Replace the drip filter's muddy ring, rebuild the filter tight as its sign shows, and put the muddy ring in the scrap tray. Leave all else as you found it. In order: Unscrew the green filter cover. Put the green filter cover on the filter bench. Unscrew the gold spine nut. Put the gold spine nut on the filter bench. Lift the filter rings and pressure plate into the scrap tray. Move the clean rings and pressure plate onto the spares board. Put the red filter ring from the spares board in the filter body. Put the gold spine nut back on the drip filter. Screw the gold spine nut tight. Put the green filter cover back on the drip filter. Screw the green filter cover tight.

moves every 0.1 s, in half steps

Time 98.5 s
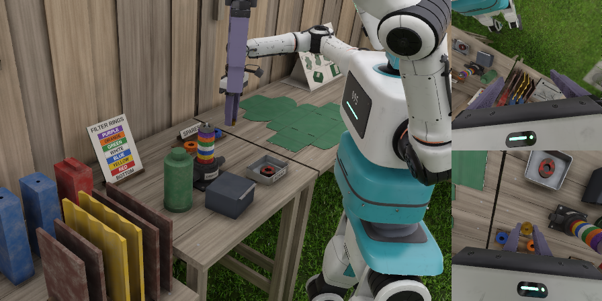C529 R512674605499600500456499410031e585603626 L505570430500600500500500400128e568538411

R492398485500460498500e485472494
R482408467502456498500
R475420448502454500500
R465440429500456500500
R457460417500458500500
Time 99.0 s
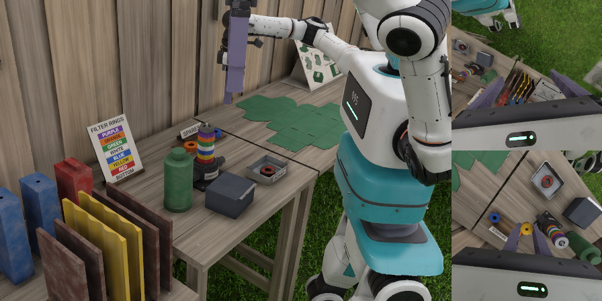C529 R507651594500600500496500400031e575596622 L505570430500600500500500400128e568538411

R454478411500460500500
R452490407500462500500
R452492407500464500500
R455496413500468500500
R466512435498476502500e458492466
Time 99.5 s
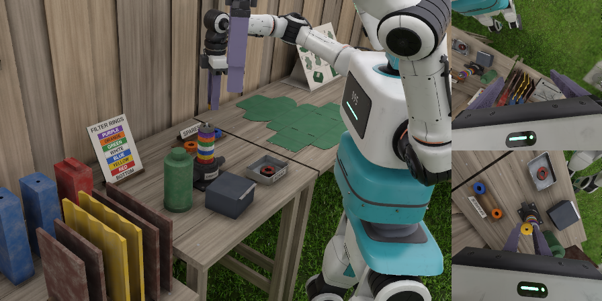C529 R494647569501600501531501405031e556591610 L505570430500600500500500400128e568538411

R479530459498484502500
R491538481498492502500
R497536495
R500520500500500500500
hold
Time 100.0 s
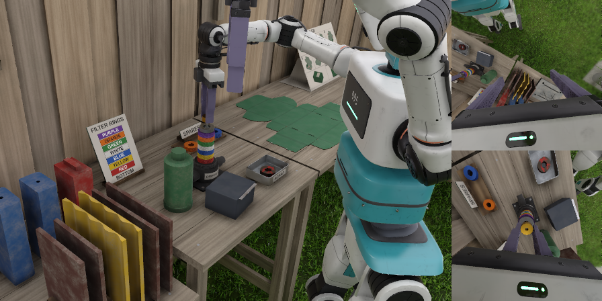C529 R492655564500600500538500407031e552593608 L505570430500600500500500400128e568538411

hold
hold
R499502504
R499504504
R499508504
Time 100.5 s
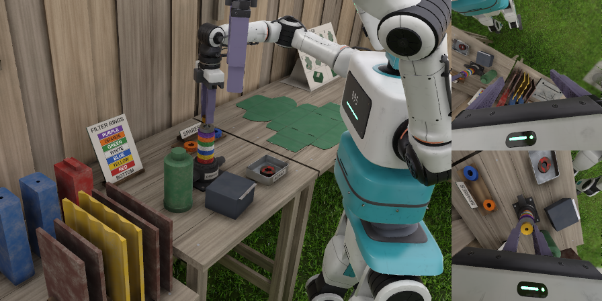C529 R492656564500600500538500407031e552593608 L505570430500600500500500400128e568538411

R500512502
R500516500
R500516500
R500512500
R500508500500504500500
